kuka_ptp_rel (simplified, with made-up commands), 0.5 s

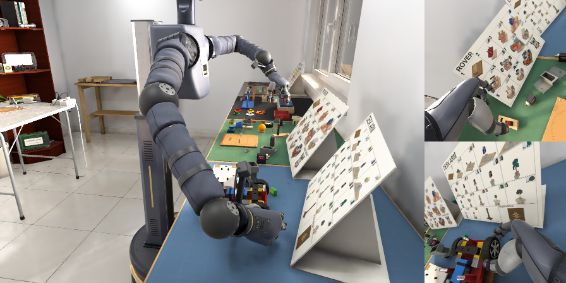R joints 19 73 -54 40 165 -81 -38, 371 -547 808, -14 89 -44, 97 2 -26, 49, tips 15 11 124, 23 74 125, 6 76 125, -10 43 56, -22 42 51. L joints 102 70 -113 134 59 -50 46, 433 199 942, 0 0 -100, -87 50 0, 53, tips 15 0 124, 15 -93 125, 6 -44 74, -10 -40 66, -22 -39 59. Torso joints 679. Base. Camera 359 -1178 1216, -16 93 -33, 99 17 0

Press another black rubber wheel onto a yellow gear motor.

R: PTP_REL {A1 -4.63, A2 1.44, A3 4.11, A4 5.51, A5 0.03, A6 3.56, A7 0.62}
R: GRIP(34.0)
R: SET_thumb({thumb_x -0.8, thumb_y -1.0, thumb_z 0.0})
L: PTP_REL {A1 0.00, A2 0.11, A3 -0.03, A4 -0.04, A5 0.06, A6 0.10, A7 -0.15}
